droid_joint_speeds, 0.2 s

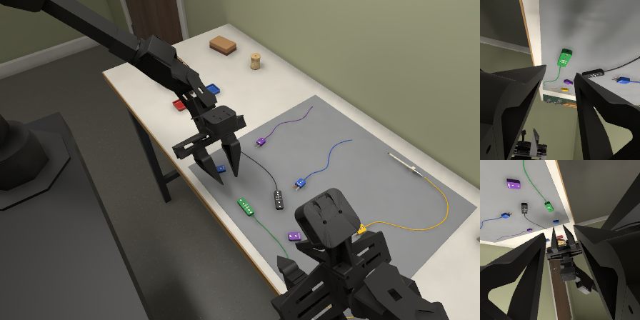R joints 41 23 95 55 41 -84, 391 -33 154, 1 73 -68, -100 1 -1, 32. L joints 23 23 111 60 43 -110, 420 188 63, 2 -65 -76, 100 3 0, 32. Camera 243 -132 569, 34 52 -78, 83 -56 -1

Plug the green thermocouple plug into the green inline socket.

[0.00, 0.00, 0.00, 0.00, 0.00, 0.00, 0.52, -0.31, -0.56, 0.28, -0.31, 0.34, 0.17, 0.51]
